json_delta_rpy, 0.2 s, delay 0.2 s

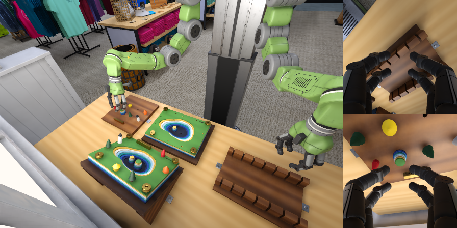R 546 -398 78, 30 -7 -95, 25 97 1, 34, tips 18 -25 147, 18 25 146, -18 25 147, -18 -25 147. L 475 389 131, 0 0 -100, 67 74 0, 34, tips 18 25 147, 18 -25 147, -18 -24 146, -18 24 146. Base. Camera 873 235 622, -55 -44 -71, -54 83 -10

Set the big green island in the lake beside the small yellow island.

{"right": {"position": {"x": 0.0, "y": -0.3, "z": -0.2}}, "left": {"grip": 0.26}}
